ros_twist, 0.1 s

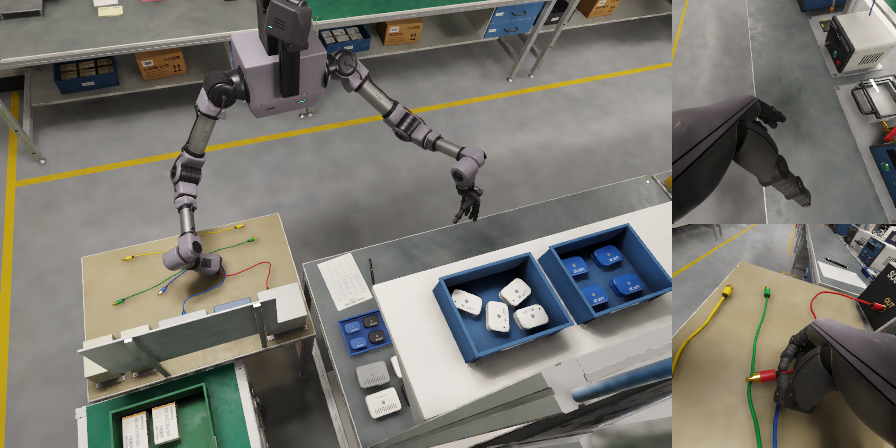R 387 -424 3, -31 -2 -95, 30 95 -12, 0, tips 15 33 109, 21 49 110, 5 43 74, -11 40 66, -27 37 60. L 645 511 225, 43 -35 -83, 9 -90 42, 96, tips 15 12 123, 26 -106 124, 5 -106 125, -16 -106 122, -40 -102 103. Base. Camera 1203 -380 1561, -45 27 -85, 38 92 9

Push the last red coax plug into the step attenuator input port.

right_twist: {linear: {x: -0.004, y: 0.001, z: 0.023}, angular: {x: 0.00, y: 0.00, z: 0.00}}
right_gripper: {position: 0.000}
right_thumb: {thumb_x: -0.001, thumb_y: 0.010, thumb_z: 0.000}
right_index: {index_x: 0.000, index_y: 0.000, index_z: 0.000}
right_middle: {middle_x: 0.000, middle_y: 0.000, middle_z: -0.020}
right_ring: {ring_x: 0.002, ring_y: 0.000, ring_z: -0.023}
right_little: {little_x: 0.003, little_y: 0.001, little_z: -0.010}
left_twist: {linear: {x: 0.000, y: 0.000, z: 0.000}, angular: {x: 0.00, y: 0.00, z: 0.00}}
left_gripper: {position: 0.096}
left_thumb: {thumb_x: 0.000, thumb_y: 0.000, thumb_z: 0.000}
left_index: {index_x: 0.000, index_y: 0.000, index_z: 0.000}
left_middle: {middle_x: 0.000, middle_y: 0.000, middle_z: 0.000}
left_ring: {ring_x: 0.000, ring_y: 0.000, ring_z: 0.000}
left_little: {little_x: 0.000, little_y: 0.000, little_z: 0.000}
cmd_vel: {linear: {x: 0.000, y: 0.000}, angular: {z: 0.00}}
